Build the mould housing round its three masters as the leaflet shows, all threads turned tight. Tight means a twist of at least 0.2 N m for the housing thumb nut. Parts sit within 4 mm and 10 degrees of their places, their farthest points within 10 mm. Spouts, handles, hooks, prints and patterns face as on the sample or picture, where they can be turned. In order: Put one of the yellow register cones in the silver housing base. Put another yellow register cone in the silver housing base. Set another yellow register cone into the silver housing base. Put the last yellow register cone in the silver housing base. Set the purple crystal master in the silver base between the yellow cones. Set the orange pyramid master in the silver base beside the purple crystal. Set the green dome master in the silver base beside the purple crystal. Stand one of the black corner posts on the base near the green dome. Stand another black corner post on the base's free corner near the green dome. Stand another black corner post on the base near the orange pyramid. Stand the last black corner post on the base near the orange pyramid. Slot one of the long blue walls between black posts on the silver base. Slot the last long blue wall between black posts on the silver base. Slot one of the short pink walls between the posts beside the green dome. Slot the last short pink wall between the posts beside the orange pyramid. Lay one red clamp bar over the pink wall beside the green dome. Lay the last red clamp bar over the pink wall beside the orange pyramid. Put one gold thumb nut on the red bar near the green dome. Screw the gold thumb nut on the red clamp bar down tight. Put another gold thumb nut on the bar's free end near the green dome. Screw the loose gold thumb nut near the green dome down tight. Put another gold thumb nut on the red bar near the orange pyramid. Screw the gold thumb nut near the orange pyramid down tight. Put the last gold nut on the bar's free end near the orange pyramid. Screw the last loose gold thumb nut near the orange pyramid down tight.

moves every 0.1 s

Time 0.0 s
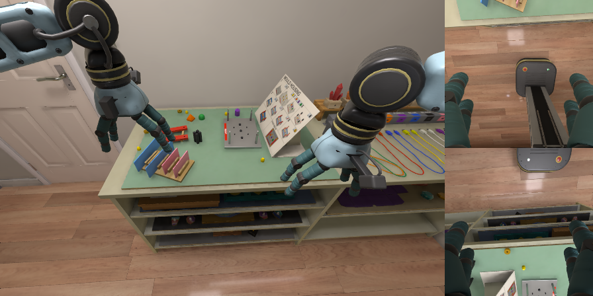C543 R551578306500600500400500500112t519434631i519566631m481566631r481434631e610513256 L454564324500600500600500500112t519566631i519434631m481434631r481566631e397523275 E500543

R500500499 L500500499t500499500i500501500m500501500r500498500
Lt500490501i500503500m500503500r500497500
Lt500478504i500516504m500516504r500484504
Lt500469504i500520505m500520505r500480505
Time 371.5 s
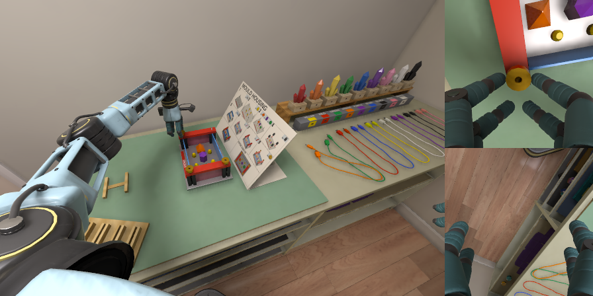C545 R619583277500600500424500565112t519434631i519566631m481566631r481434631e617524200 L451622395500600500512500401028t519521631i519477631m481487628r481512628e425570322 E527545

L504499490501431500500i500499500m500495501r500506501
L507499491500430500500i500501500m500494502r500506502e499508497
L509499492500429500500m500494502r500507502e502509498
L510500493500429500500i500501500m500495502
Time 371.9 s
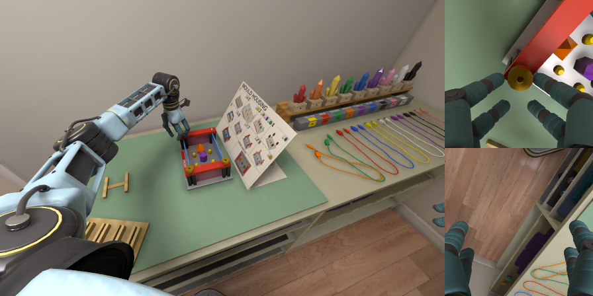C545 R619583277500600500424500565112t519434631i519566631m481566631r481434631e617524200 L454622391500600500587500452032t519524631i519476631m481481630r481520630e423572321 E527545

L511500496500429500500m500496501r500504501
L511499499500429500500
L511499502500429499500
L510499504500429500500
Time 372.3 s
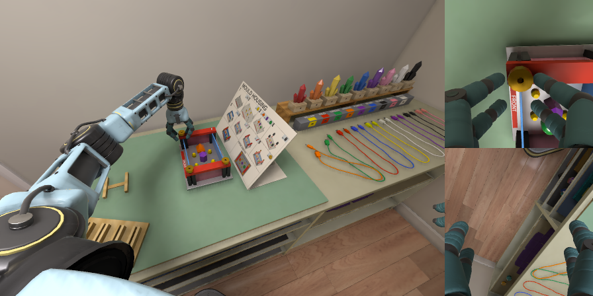C545 R619583277500600500424500565112t519434631i519566631m481566631r481434631e617524200 L457622391500600500597500526032t519524631i519476631m481477631r481523631e426574321 E527545

L509499506500429500500
L507499507500429500500
L505499509500429500500
L503499510500429500500
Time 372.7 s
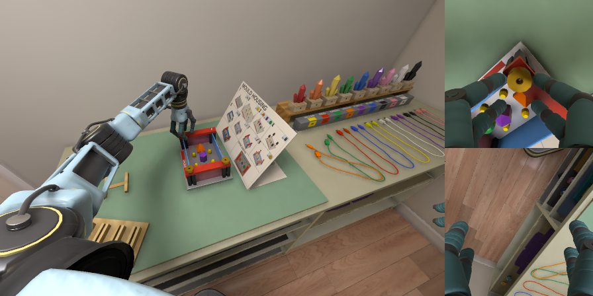C545 R619583277500600500424500565112t519434631i519566631m481566631r481434631e617524200 L460622394501600500532500595032t519524631i519476631m481477631r481523631e431574323 E527545

L501499510500430500500
L497499510500430500500e519499504
L495500509500429500500
L493500507500429501500
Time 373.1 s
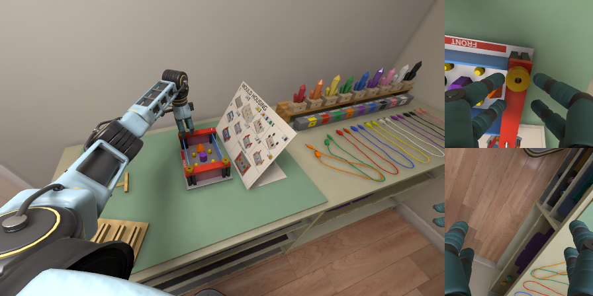C545 R619583277500600500424500565112t519434631i519566631m481566631r481434631e617524200 L460622398501600500448501585032t519524631i519476631m481477631r481523631e437574325 E527545

L491500506500429501500
L489499504500429500500
L489499502500429500500
L488499499500429500500
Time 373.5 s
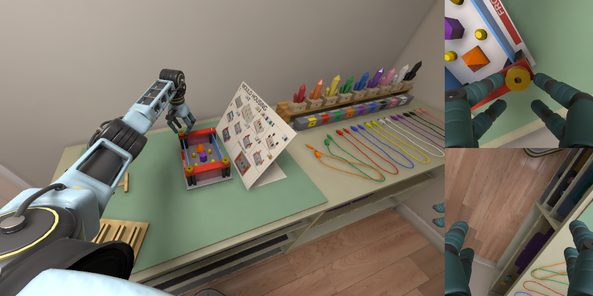C545 R619583277500600500424500565112t519434631i519566631m481566631r481434631e617524200 L456622400501600500401501514032t519524631i519476631m481477631r481523631e439573325 E527545

L488500497500430500500
L489500494500430500500
L491499492500433500500
L494499493500453500500
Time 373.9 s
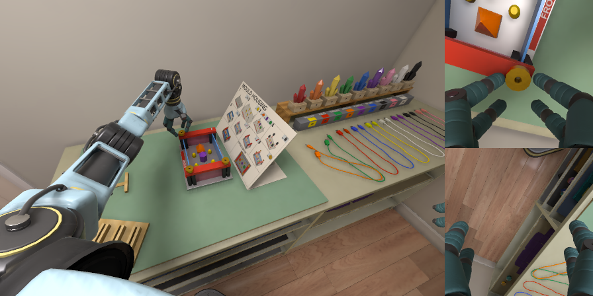C545 R619583277500600500424500565112t519434631i519566631m481566631r481434631e617524200 L453622399501600500419500442032t519524631i519476631m481477631r481523631e436575324 E527545

hold
L499499498500493500500
hold
hold
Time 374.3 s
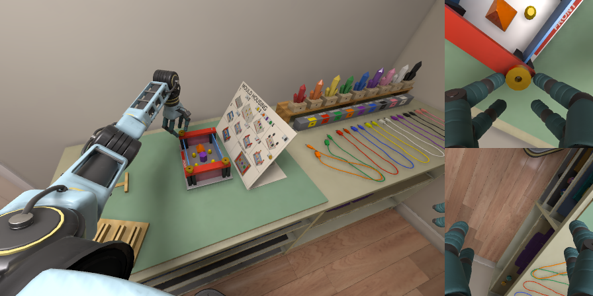C545 R619583277500600500424500565112t519434631i519566631m481566631r481434631e617524200 L452622398501600500440500420032t519524631i519476631m481477631r481523631e435576323 E527545

L500500499500501500500t500495500i500504500m500505500r500496500
L500500499500506500500
L502499501500525500500t500495500i500504500r500496500e509497503
L506499503500547500500t500498499
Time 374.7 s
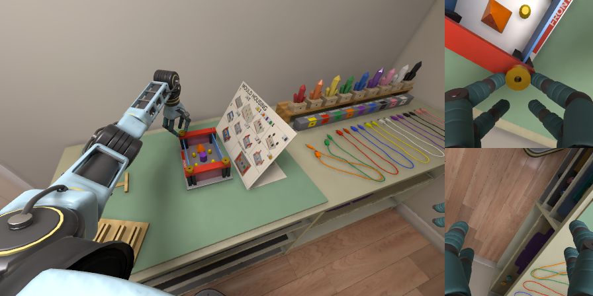C545 R619583277500600500424500565112t519434631i519566631m481566631r481434631e617524200 L453622399501600500427500431026t519520631i519478631m481481631r481519631e436576324 E527545

L509499504500563500500t500495498i500509497m500507498r500493498
L511499503500569500500t500491496i500516494m500513495r500487495
L511499500500571500500t500490497i500517494m500513495r500487495
L511499497500571500500t500489496i500517494m500510496r500490496
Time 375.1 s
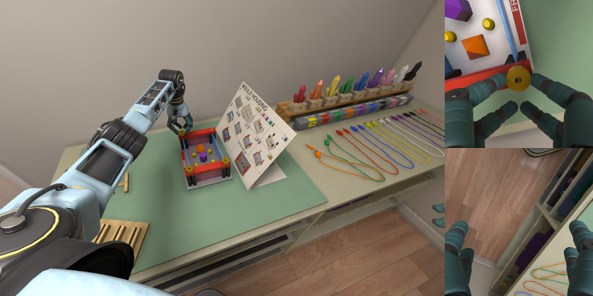C545 R619583277500600500424500565112t519434631i519566631m481566631r481434631e617524200 L456622400501600499400501497023t519519630i519480630m481491627r481509627e440573325 E527545

L510499495500571500500
L510499493500571500500t500489497r500497499
L508499490500571500500t500490497m500502499
L506499488500571500500
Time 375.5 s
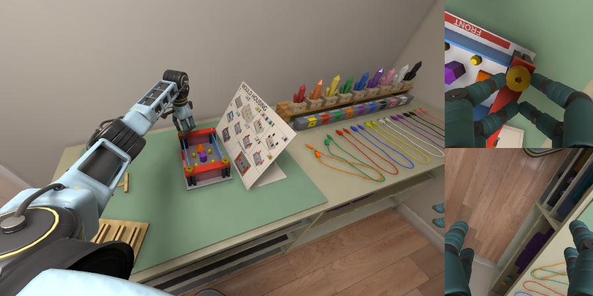C545 R619583277500600500424500565112t519434631i519566631m481566631r481434631e617524200 L460622398500600499434500575023t519519631i519480630m481494626r481507626e438573325 E527545

L503499487500571500500i500515495m500501500r500499500
L501499487500571500500t500491497e488506496
L498499487500571500500i500514496m500501500r500500501
L496499487499571500500i500513496m500501500
